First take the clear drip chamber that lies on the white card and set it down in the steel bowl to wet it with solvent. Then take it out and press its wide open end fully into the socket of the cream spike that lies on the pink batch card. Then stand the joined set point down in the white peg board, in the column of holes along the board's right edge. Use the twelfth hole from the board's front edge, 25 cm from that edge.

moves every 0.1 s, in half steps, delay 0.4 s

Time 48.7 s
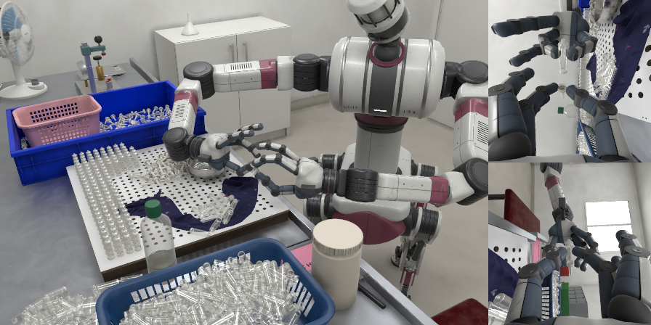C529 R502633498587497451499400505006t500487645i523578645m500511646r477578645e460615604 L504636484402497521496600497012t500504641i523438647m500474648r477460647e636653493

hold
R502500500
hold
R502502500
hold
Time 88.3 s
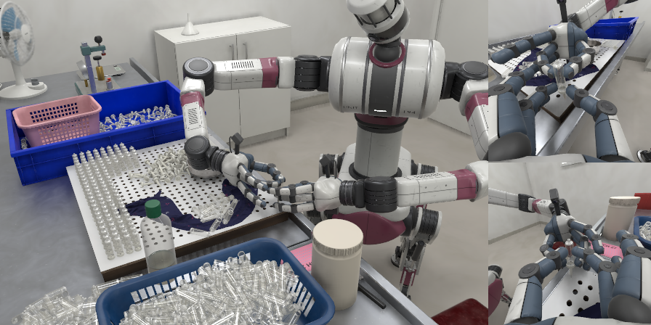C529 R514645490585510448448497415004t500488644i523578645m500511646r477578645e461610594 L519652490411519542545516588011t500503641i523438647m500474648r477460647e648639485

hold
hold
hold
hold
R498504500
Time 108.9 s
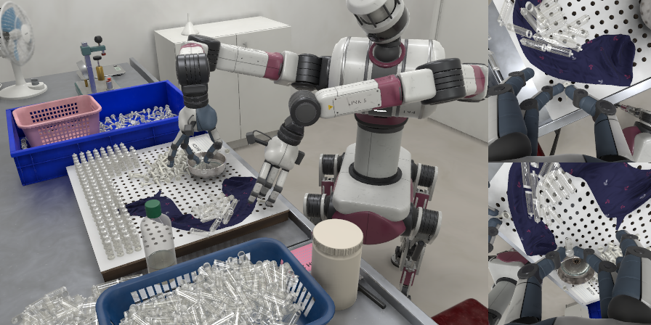C529 R468635507501600500400501508006t500487644i523577645m500511646r477585642e466589586 L505651493456590495506508599001t500502641i523438647m500483647r477459647e609589501

Lr500490499
Lr500493499
Lr500494499
Lr500494499
Lr500494499
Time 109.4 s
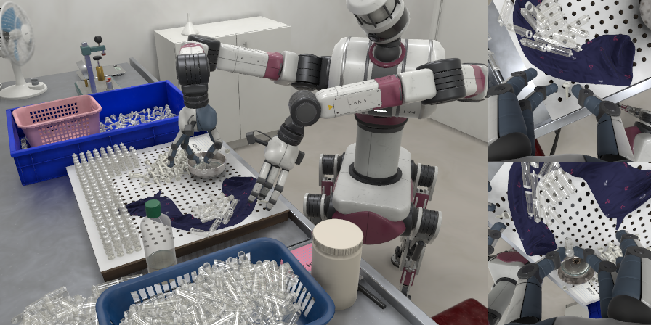C529 R468635507501600500400501508006t500487644i523577645m500511646r477585642e466589586 L505651493456590495506508599022t500512645i523442647m500473647r477436646e609589501

Lr500495499
Lr500495499
Rt500510496m500480490 Lr500495499
Lr500495499
Lr500495498e501514494
Lr500495498e503528488
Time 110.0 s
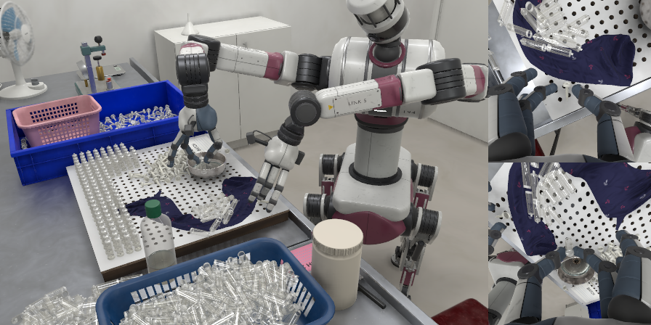C529 R468635507501600500400501508006t500487644i523577645m500511646r477585642e466589586 L505651493456590495506508599022t500513645i523442647m500473647r477425644e609589501

L498506498500496500500r500495498
L494512499502490500500r500496498
L492516501502490500500r500496499e492514503
L494518501502490500500
L496518498r500499500
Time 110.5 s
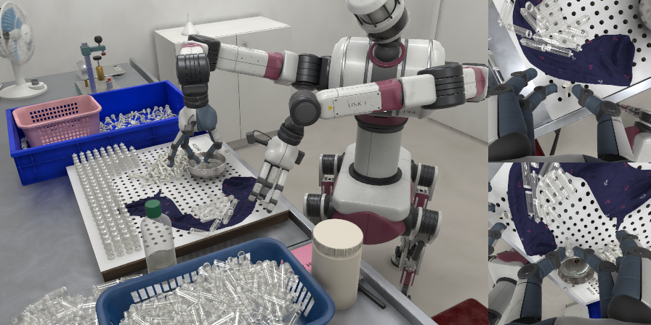C529 R468635507501600500400501508006t500487644i523577645m500511646r477585642e466589586 L505652493456590495506508599022t500513645i523442647m500473647r477417642e610591500

L498514500
L500510500
hold
hold
hold
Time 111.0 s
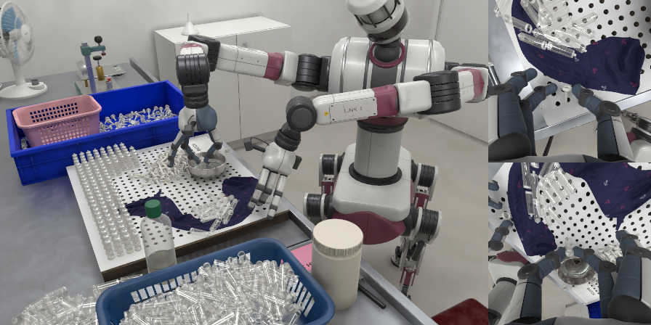C529 R468635507501600500400501508006t500487644i523577645m500511646r477585642e466589586 L504656492457590493499507600022t500513645i523442647m500473647r477412640e608595500

hold
L500504500504500500500t500501501
L500506500506500501500
hold
L500504500502500500500t500502501
hold
Lt500503501
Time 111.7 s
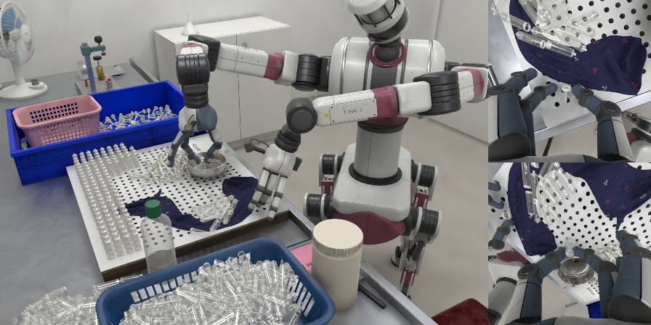C529 R468635507501600500400501508006t500487644i523577645m500511646r477585642e466589586 L504656492457590494499506600022t500513645i523442647m500473647r477412640e608595500

Lt500504501
hold
Lt500504501
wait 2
Lt500504502m500509501
hold
Lm500510500
Lt500503502m500507499
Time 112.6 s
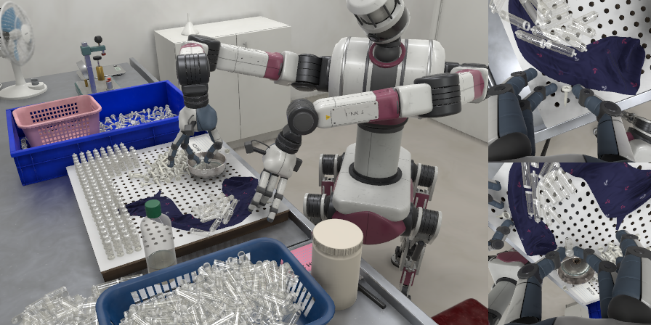C529 R468635507501600500400501508006t500487644i523577645m500511646r477585642e466589586 L504657492456590496499504600023t500513645i523442647m500473647r477412640e608596499

Lm500505499
Lm500507499
L498506502t500502501m500510498
Lm500512497
Lt500501500m500513495
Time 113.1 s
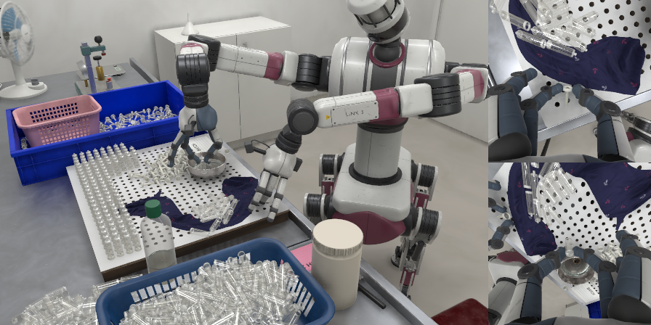C529 R468635507501600500400501508006t500487644i523577645m500511646r477585642e466589586 L504656492456590496499504600013t500513645i523442647m500482647r477412640e608596499

Lt500500499
Lt500498498m500510496
Lt500496497m500509496
Lt500494497m500507496
Lt500492498m500506496
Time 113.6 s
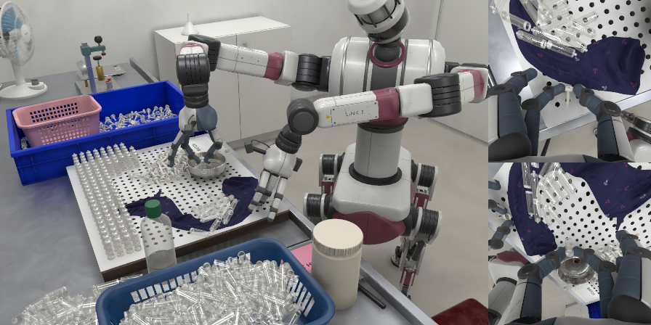C529 R468635507501600500400501508006t500487644i523577645m500511646r477585642e466589586 L504656492456590496499504600011t500515646i523442647m500486647r477412640e608596499

Lt500491499m500506497
Lt500490499
Lt500490499m500508498
Lm500510499
Lm500510499
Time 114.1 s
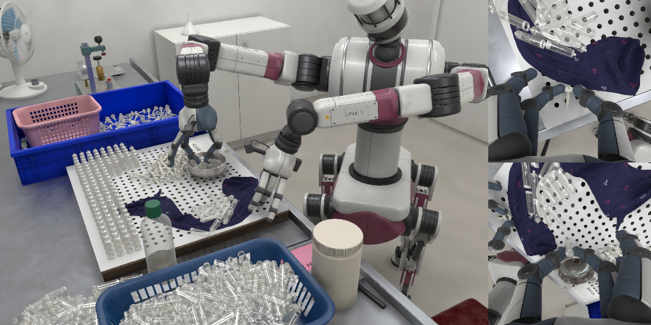C529 R468635507501600500400501508006t500487644i523577645m500511646r477585642e466589586 L504657492456590496499504600011t500514644i523442647m500485646r477412640e608596499

Lt500493497m500511498
Lt500496496m500514496
Lt500498496m500515495
Lt500500496
Lt500500496
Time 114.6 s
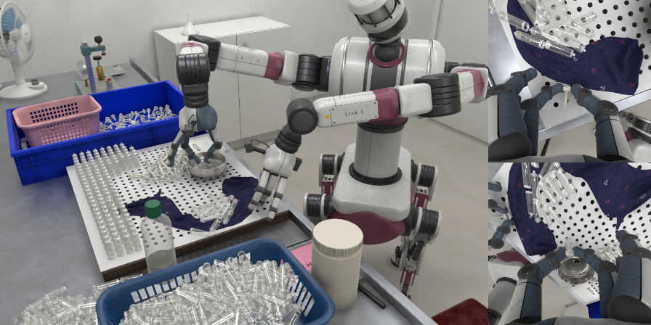C529 R468635507501600500400501508006t500487644i523577645m500511646r477585642e466589586 L504656493456590496499503600011t500511646i523442647m500482648r477412640e608596499

L500500502m500512495
L500498502t500496500m500509496
L500494500t500493502m500506496
L500490500t500488501m500504497
L500490500t500488501m500502497
